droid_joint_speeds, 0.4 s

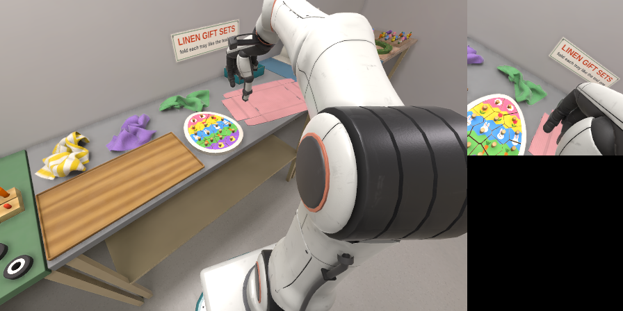R joints 18 -4 95 5 62 -51, 610 -84 243, 6 0 -100, 98 17 6, 45, tips 21 21 177, 21 112 178, 9 62 105, -14 57 94, -30 56 85. Torso joints 357. Base. Camera 16 131 583, 64 -21 -74, -31 -95 0

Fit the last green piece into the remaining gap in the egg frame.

done
